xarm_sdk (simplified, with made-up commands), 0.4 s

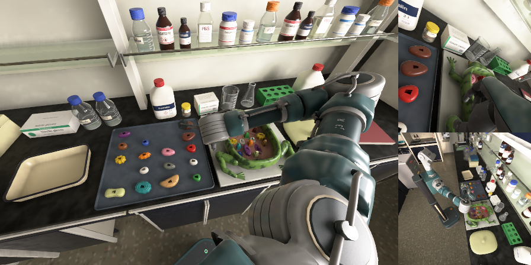R 365 -336 102, -5 -4 -100, 55 -83 1, 24, tips 15 20 124, 15 74 125, 7 43 75, -10 40 66, -21 39 60. Base. Head -38 49. Camera 113 -53 603, 51 -40 -76, -61 -79 0
arm.set_servo_cartesian([364.8, -336.3, 102.2, 179.6, 3.6, 33.7])
arm.set_gripper_position(211)
arm.move_thumb(15.3, 19.8, 124.0)
arm.move_index(15.2, 73.9, 125.3)
arm.move_middle(6.5, 43.4, 74.7)
arm.move_ring(-10.0, 40.1, 66.4)
arm.move_little(-20.8, 39.1, 59.7)
base.move(0.0, 0.0, 0.0)
head.move(-38.0, 49.4)

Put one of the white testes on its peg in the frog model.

arm.set_servo_cartesian([388.9, -252.1, 93.1, 180.0, 0.6, 32.4])
arm.set_gripper_position(210)
arm.move_thumb(15.4, 19.7, 124.0)
arm.move_index(14.3, 73.3, 125.2)
arm.move_middle(6.5, 43.6, 74.9)
arm.move_ring(-10.1, 40.2, 66.6)
arm.move_little(-20.4, 39.1, 59.5)
base.move(0.0, -0.1, 0.0)
head.move(-37.8, 49.4)
